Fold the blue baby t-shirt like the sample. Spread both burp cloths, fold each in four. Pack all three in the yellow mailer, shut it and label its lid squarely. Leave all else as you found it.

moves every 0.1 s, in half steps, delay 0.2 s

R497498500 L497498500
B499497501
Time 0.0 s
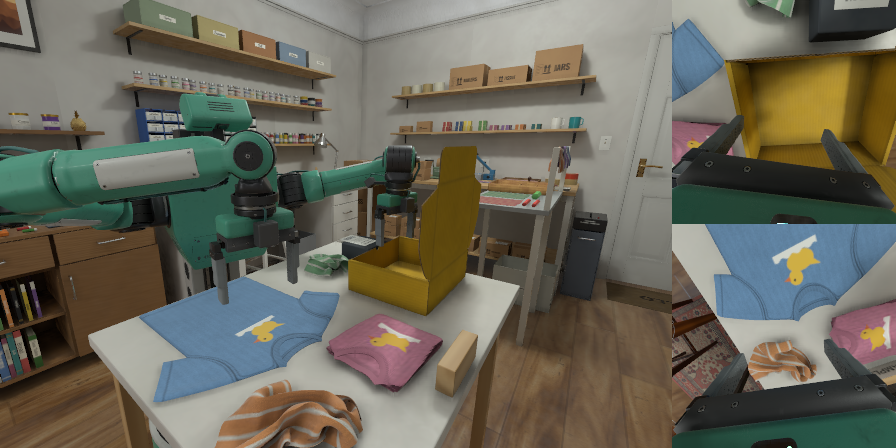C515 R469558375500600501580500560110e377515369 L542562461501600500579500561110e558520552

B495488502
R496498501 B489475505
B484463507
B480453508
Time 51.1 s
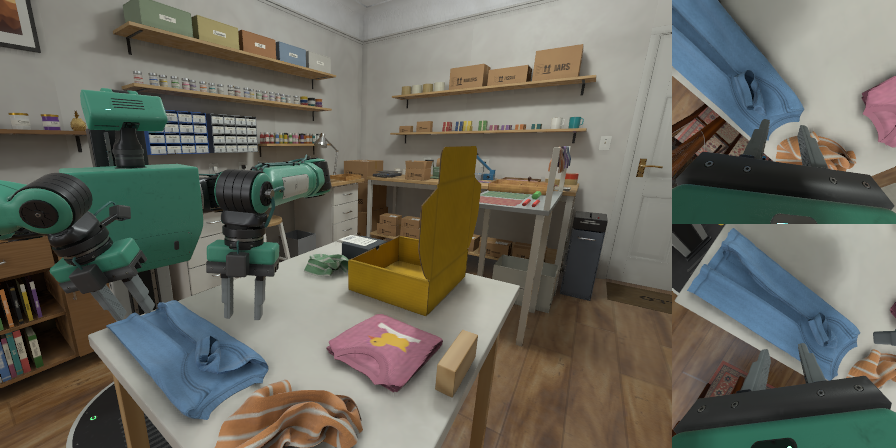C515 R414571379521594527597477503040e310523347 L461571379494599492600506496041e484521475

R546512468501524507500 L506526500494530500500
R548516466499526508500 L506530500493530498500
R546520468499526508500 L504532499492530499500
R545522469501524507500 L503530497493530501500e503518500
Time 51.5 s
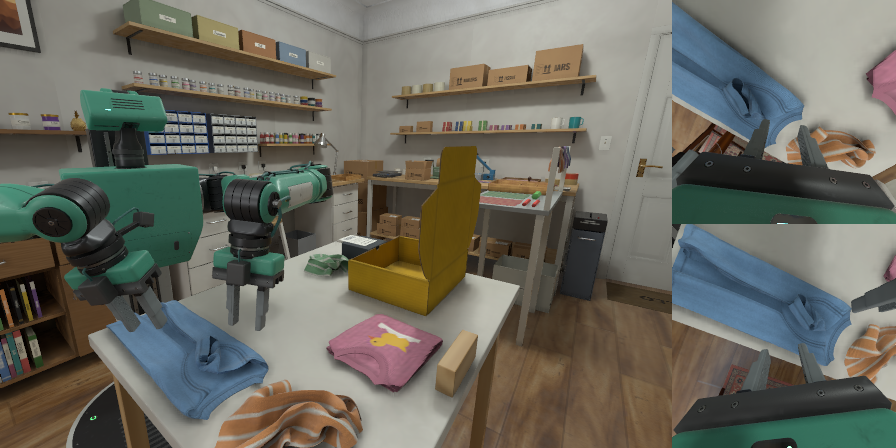C515 R423573372520595524597483485040e319522348 L462576379492599489596505473041e485525476

R545522469501524507500 L503530500494528500500e503518500
R543522470500526506500 L503526500493528498500
R542522472500526506500 L501522502493530498500
R539520474501524507500 L501514502493530498500
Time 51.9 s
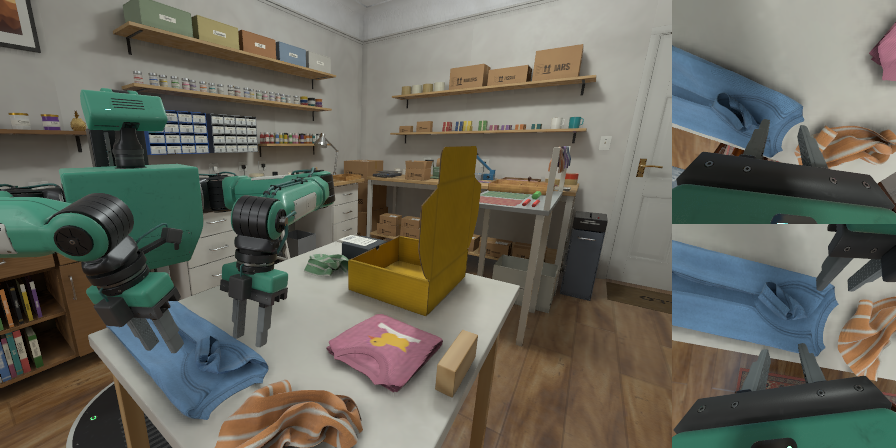C515 R433578365518596521594490467040e329523350 L463583378489599486588503453041e487529477

R534520478499526508500 L498508501494524500500
R530518479499526508500
R524512482501524507500e539500514 L498498501
R519508486501524507500
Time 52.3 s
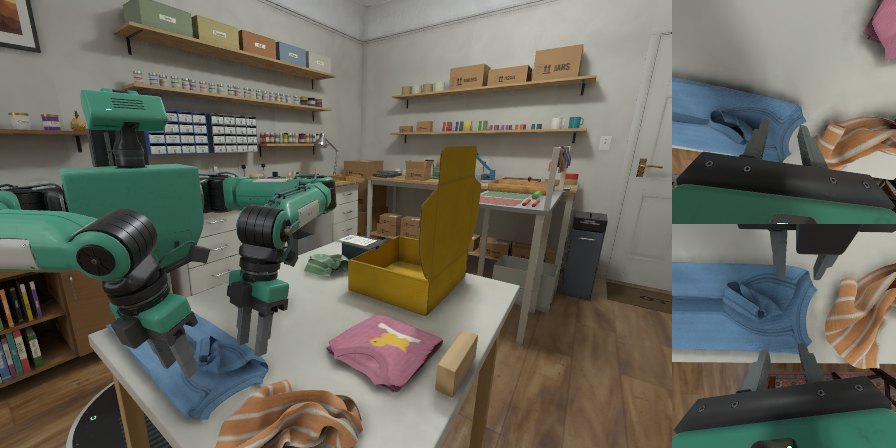C515 R441584359515597519587496450040e339524352 L463586378487598484578500437041e488533478

R513504491500520506500
R506502498
hold
R498498501
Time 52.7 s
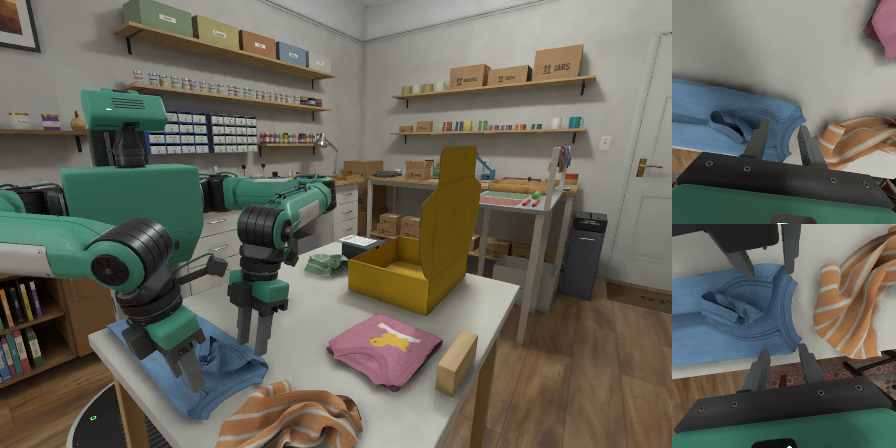C515 R445586356513598517578501437040e345524354 L463586378487598484578500437041e488533478

hold
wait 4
R496496501 L488498513
R493494504 L477498525500500500495
R491490505 L466498534
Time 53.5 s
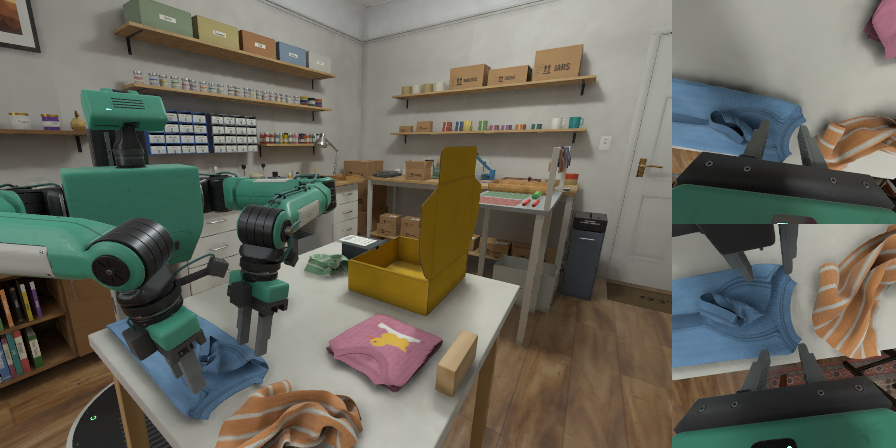C515 R445586356513598517578500438040e345524354 L463586378487598484578500437041e488533478

R492490507 L462496538e510494521
R491490505 L460498540500500500497
R491492505 L462498538500500500494
R491492505 L469498532
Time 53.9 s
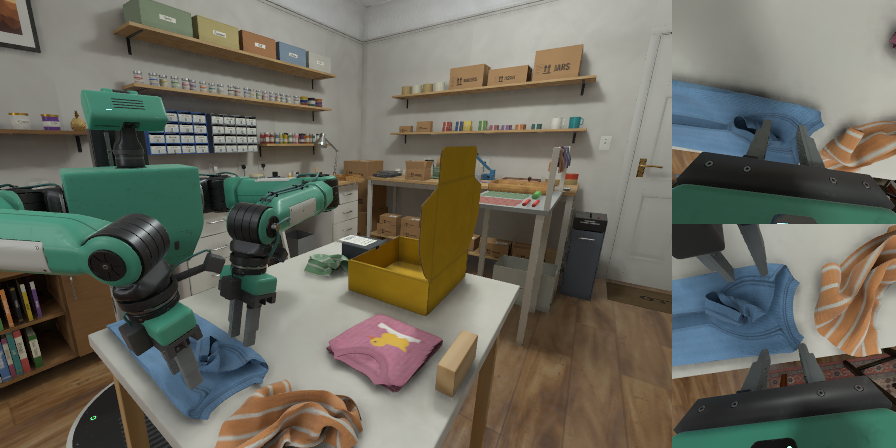C515 R444584357513598517578500438040e344523354 L456586385488598484578500437033e490532482

R493496504 L477498522
R493496501 L488504513
R492498499 L492514507
R492498499 L494524502
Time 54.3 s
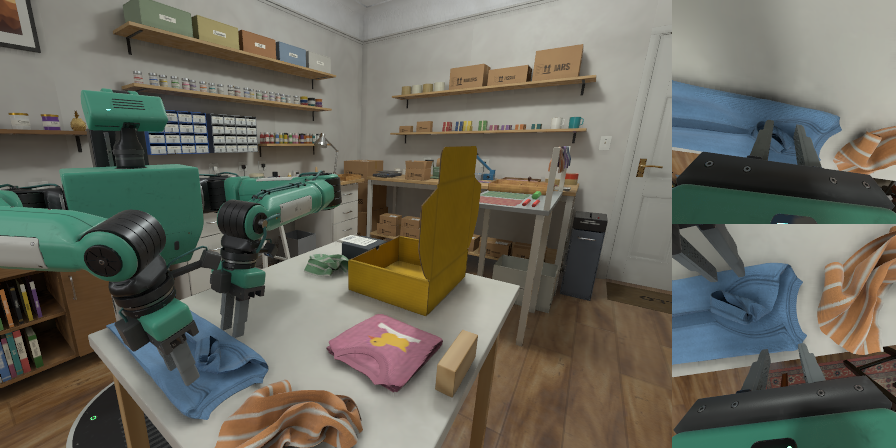C515 R442583357513598517578500438040e342522354 L450586391488598484578499437030e492532486

R492498499 L494526502
R490498498 L494524502
R489498496 L496518501
R489498494 L493510498
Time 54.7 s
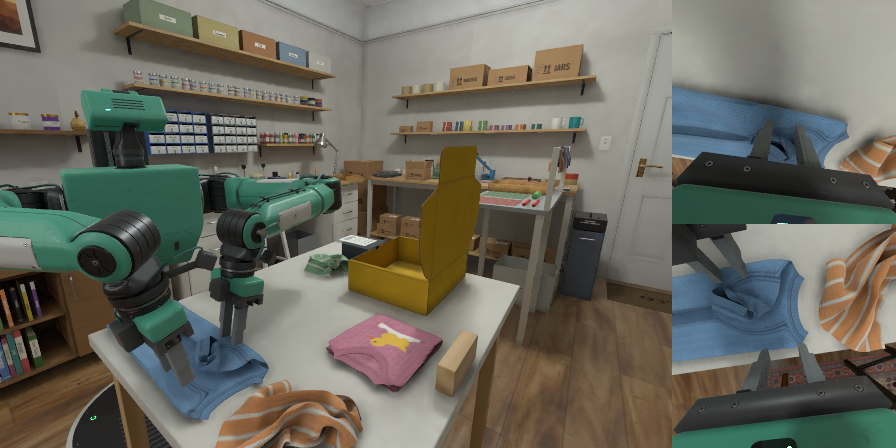C515 R441583357513598517578500438040e341522353 L449591391487598484578500437030e492534486

R486498491 L490502495
R483498486 L484500490e490498479
R480498483 L480498486e489494478
R479498479 L476498478
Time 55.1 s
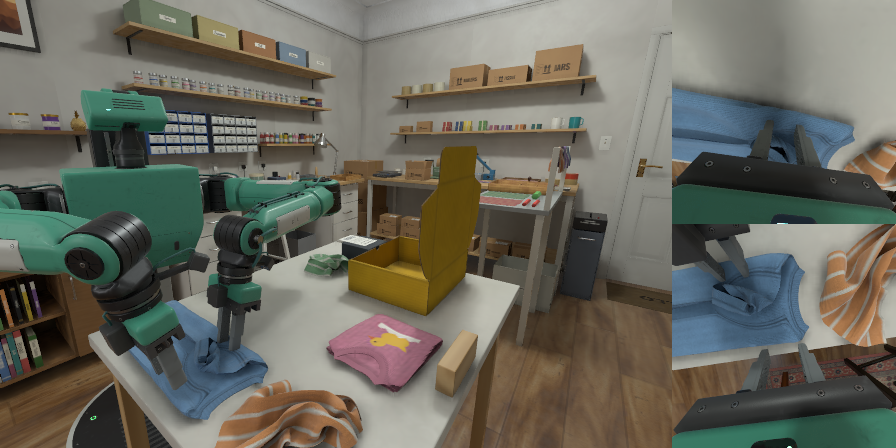C515 R439583355513598517578500438040e339522352 L448593390487598484578500437030e491536485

R476498476 L473498475
R475498474 L471498472
R475498474 L469498471
R475498474 L469498471500500500500
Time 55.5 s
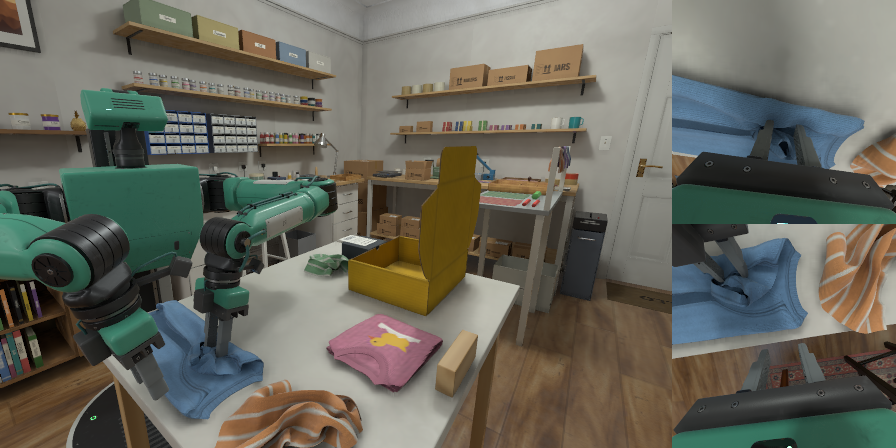C515 R434583350513598517578500438040e335523351 L443593385487598484578500437030e489535480

R476498476 L471498472
R478498477 L474498473
R479498479 L474500473
R481498482 L478498477e481496475
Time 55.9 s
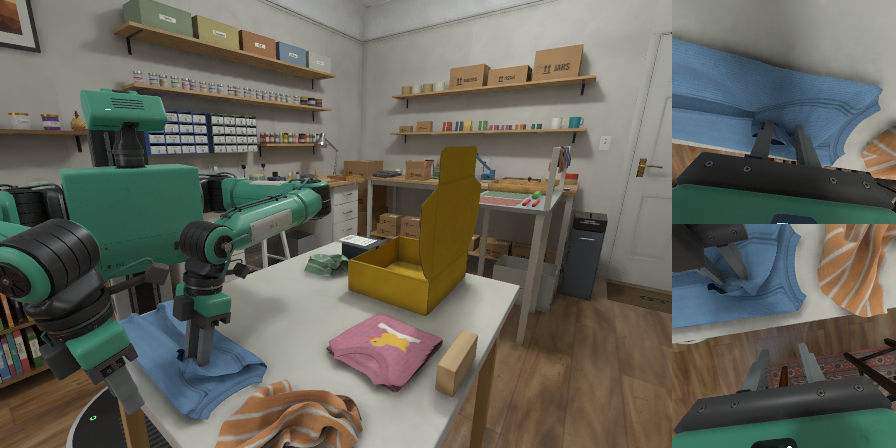C515 R430583345513598517578500438040e330523350 L438593380487598485578500437030e484535472

R484498485 L480498483
R489498491 L485498486
R493496495 L491496492
R497494500 L496488495
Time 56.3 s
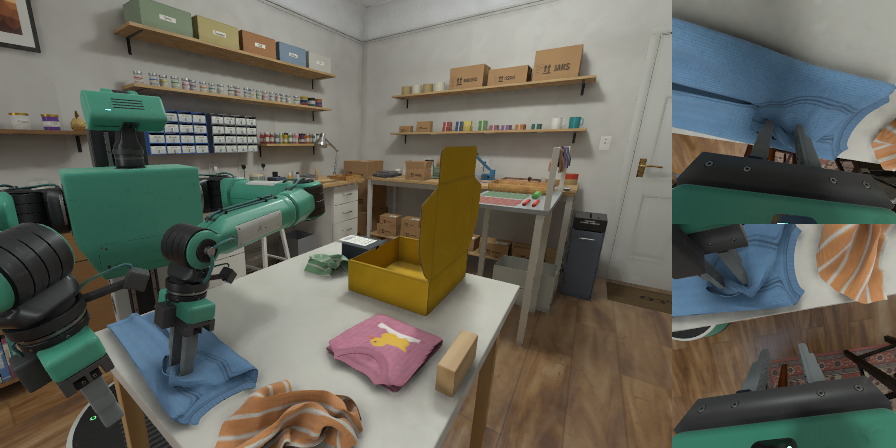C515 R425583340514598517578500438040e327524349 L432593374488598485578500437030e480535467

R498490501 L500478497
R500486503 L503466495
R500482503e505490503 L508458493
R500484503 L510460494
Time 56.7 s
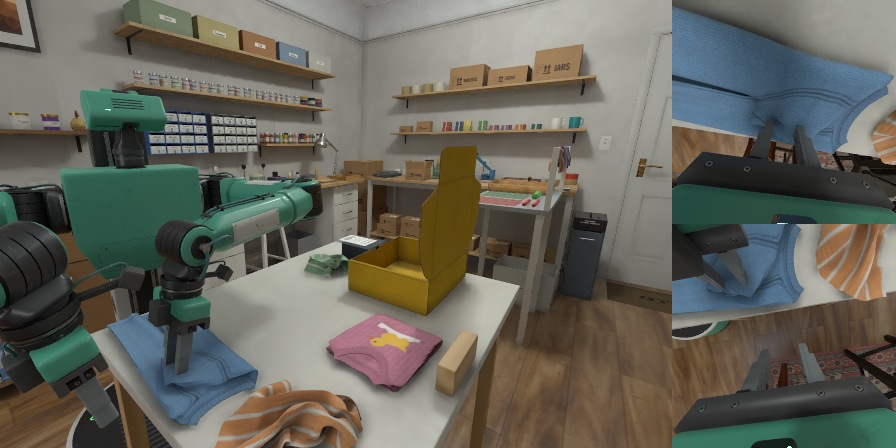C515 R425583339513598517578500438040e326524349 L431591373487598484578500437030e479534465

R501486504 L513470494500500500503
R505494509 L517484496
R512500514 L526496499
R521506521 L536502505
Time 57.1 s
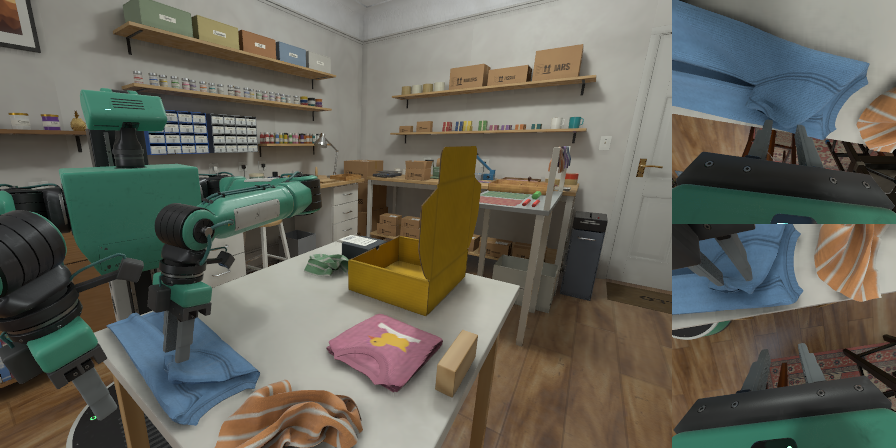C515 R425580340513598517578500438040e326522349 L433584371487598484578500437033e478531465

R529510528 L545506512500500500503
R534512534 L553506515
R538512538 L558506518e519506525
R541512541 L560506520e521504530
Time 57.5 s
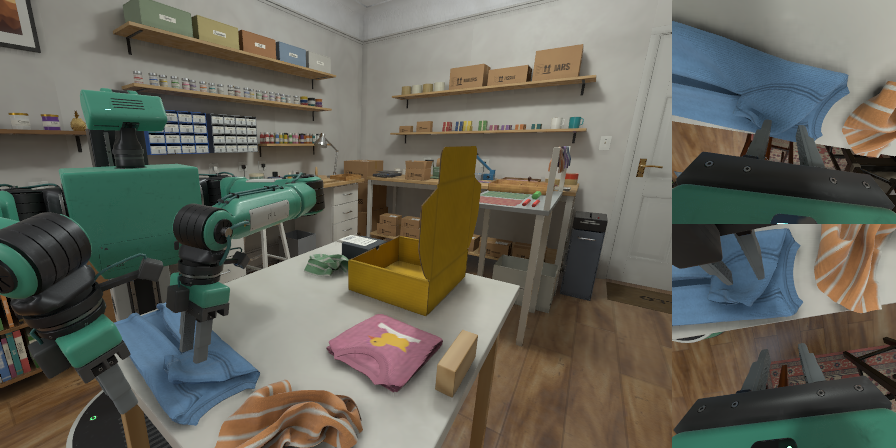C515 R429581343513598517578500438040e330522350 L440584371487598485578500437036e480532467

R541514541 L559504523499500498504e521508530
R538514538 L555506521e518510527
R534512534 L548506519500500500500e514506522
R529508528 L540504516
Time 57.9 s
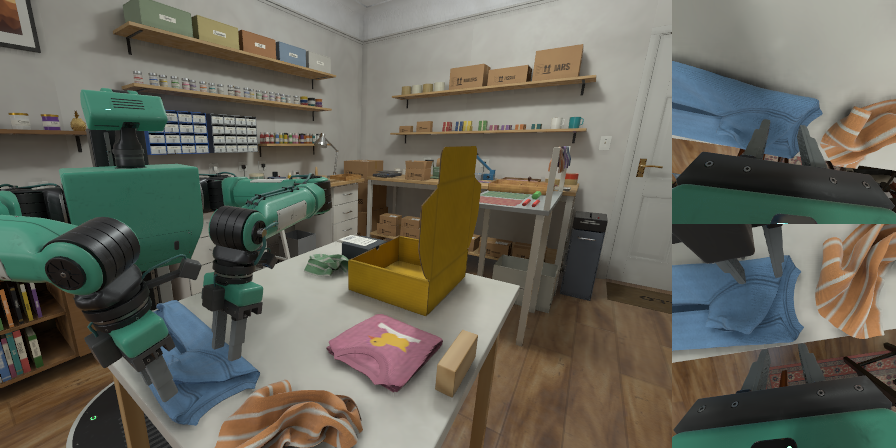C515 R438584351513598517578500438040e338523352 L453586375487598484578500437040e485533473

R521508521 L529502512
R512502514 L514498507
L503498503500500500503
L498498501
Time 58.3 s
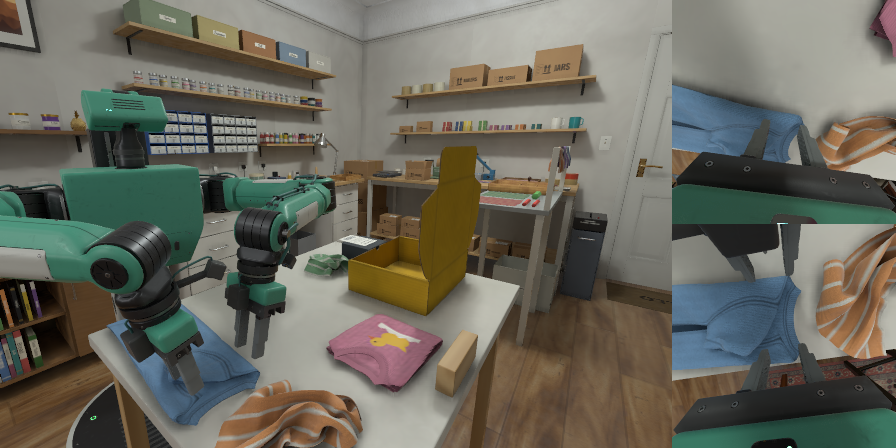C515 R444587357513598517578500438040e344525354 L462587378487598485578500437040e488533478

hold
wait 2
R493506498500504500500 L496504498499502498500
R488514495500506500500 L492512494499504498500
R485520492501506502500 L489518491499506498500
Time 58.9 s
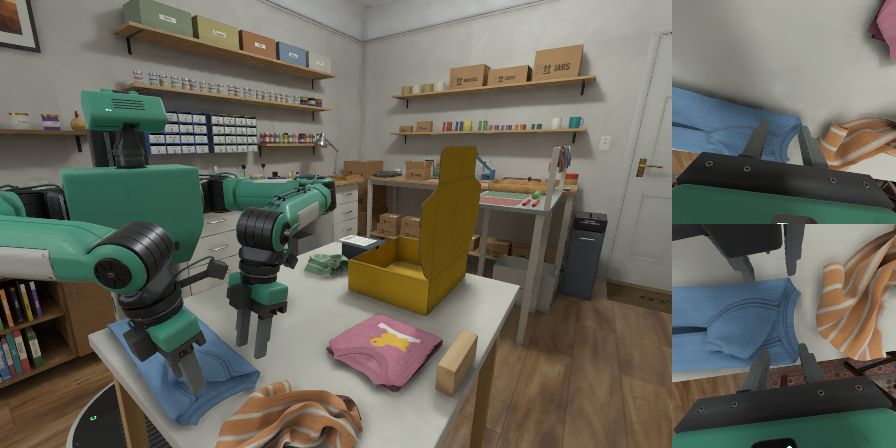C515 R445587357513598517578500438040e345525354 L463587378487598485578500437043e488533478

R485522492501506502500 L491520489499506498500
R489524494501506502500 L492520491499506498500
R492522497500506500500 L495518494500506500500
R494520500e503504500 L496516498500504500500
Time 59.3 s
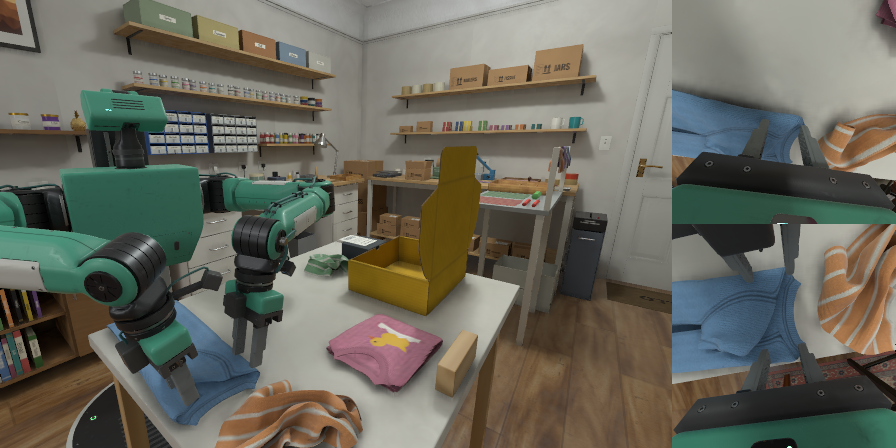C515 R442591356513598517575501434040e342527353 L461591376488598484575499434043e487536476

R496516501e506506500 L497516500
R498512501e506512500 L498512501
R498510501e508512501 L500510503500500500497
hold
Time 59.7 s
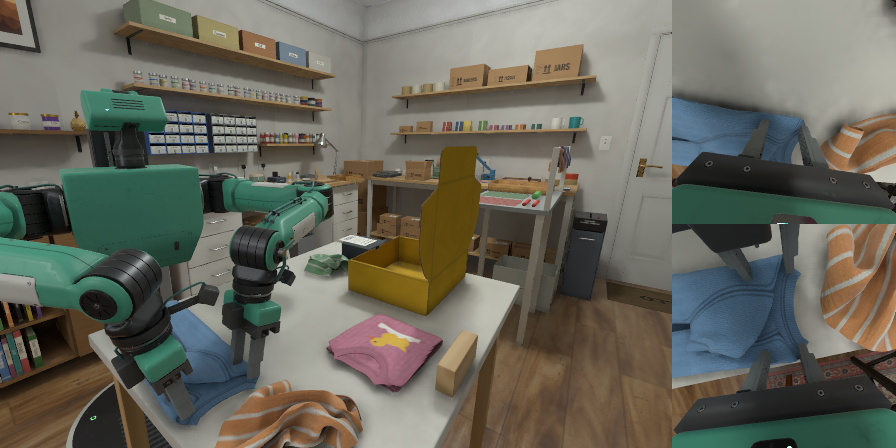C515 R441596355514598517573501432040e342528352 L460595375487598485573499432043e486538475

hold
hold
hold
hold
